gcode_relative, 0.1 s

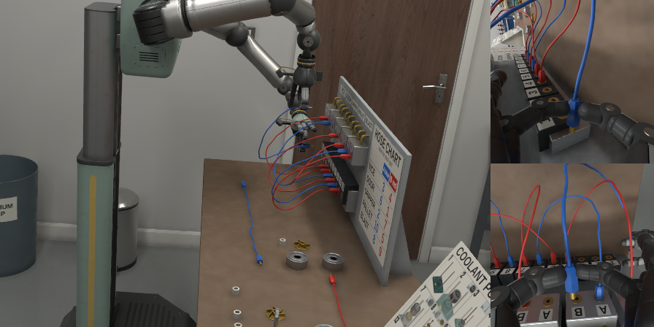R 550 6 281, 2 5 -100, -3 100 5, 8, tips 0 -15 127, 23 78 145, 0 11 131, -23 86 142. L 604 170 97, 7 -88 -48, 0 48 -88, 7, tips 0 15 128, 23 -78 145, 0 -9 130, -23 -89 140. Base. Camera 237 -2039 818, 7 94 -34, 100 -4 9

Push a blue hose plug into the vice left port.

T1 G91 G1 X0.0 Y0.0 Z0.0 A0.0 B0.0 C0.0 S0.0
T2 G91 G1 X1.1 Y-19.0 Z-1.5 A0.0 B0.0 C0.0 S0.0
